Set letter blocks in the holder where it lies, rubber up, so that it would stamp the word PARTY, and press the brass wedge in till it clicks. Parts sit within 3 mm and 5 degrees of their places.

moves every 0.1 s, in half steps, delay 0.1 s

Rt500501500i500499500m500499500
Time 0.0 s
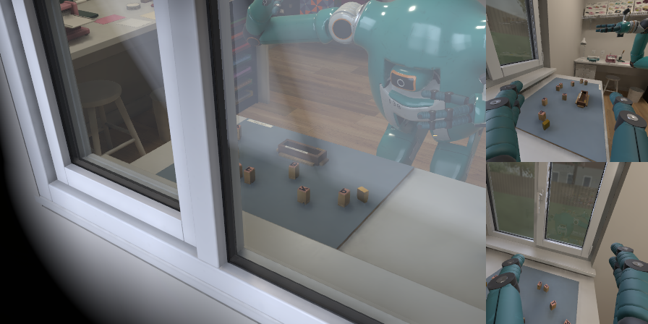C531 R500594610454507411413477543126t500425646i512574647m488574647e504643709 L593633528406507532532501595126t500575645i512426647m488426647e707667536

R497508492501498498500t500509500i500491500m500491500
R490518481504494498500t500512500i500488500m500488500
R479538458511484496500t500511500i500489500m500489500
R465562430521470494500t500508499i500490499m500490499
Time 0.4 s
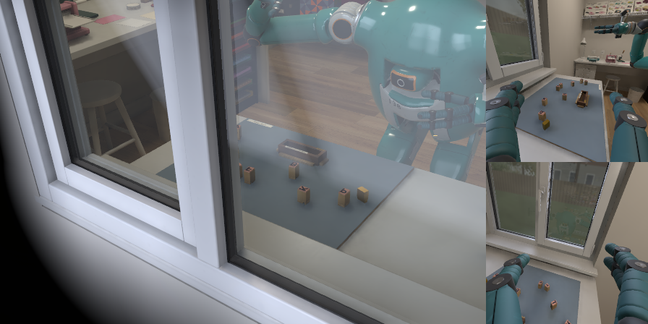C531 R499596607457510410411476540111t500435646i512563647m488563647e504644709 L593633528406507532532501595126t500575645i512426647m488426647e707667536

R459576414527460494500t500506500i500489500m500489500
R460578409527458494500t500506500i500489500m500489500
R470570416524462497500t500506500i500488500m500488500
R481558428521468500500t500507500i500489500m500489500
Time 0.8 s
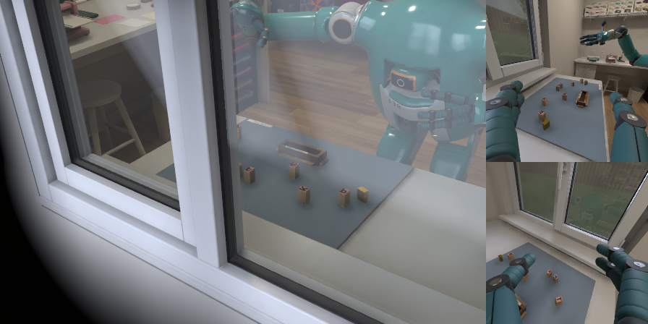C531 R491613589484529405403476509090t500443646i512551647m488551647e502639707 L593633528406507532532501595126t500575645i512426647m488426647e707667536

R490550435518472500500t500508500i500489500m500489500e482430469
R496544441517474502500t500509500i500495500m500495500
R503540444516476503500t500509500i500496500m500496500
R509540447516478503500t500509500e474518427
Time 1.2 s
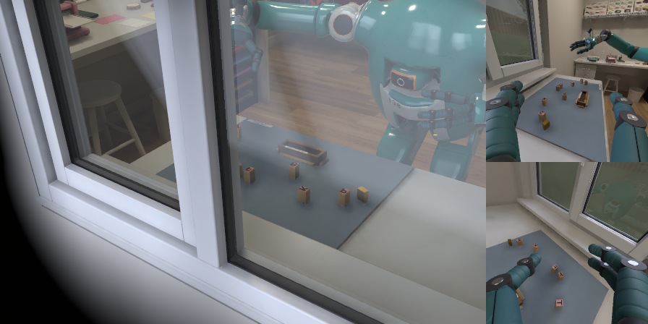C531 R490624576504542409404476485070t500453646i512540647m488540647e498626700 L593633528406507532532502595126t500575645i512426647m488426647e707667536

R515540447516478503500t500500499i500496500m500496500e474558414
R532546435519472503500t500500499i500499500m500499500e477558392
R555550418523464507500t500505499i500497499m500497499
R575552411528458511500t500517498i500490498m500490498
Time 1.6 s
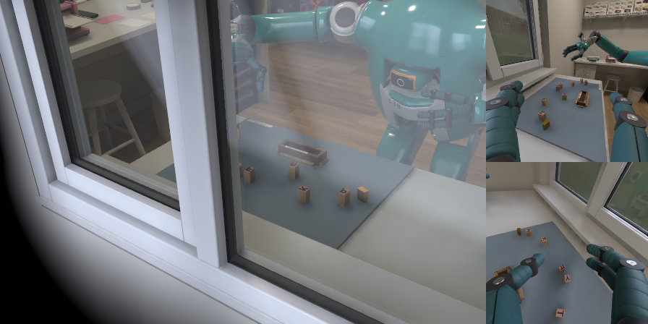C531 R496633563520554418410477464064t500457645i512537647m488537647e493633682 L593633528406507532532502595126t500575645i512426647m488426647e707667536

R586542416526458512500t500503501i500501500m500501500
R594540420525458514500
R594538423524458518500t500494501
R594538423523458520500
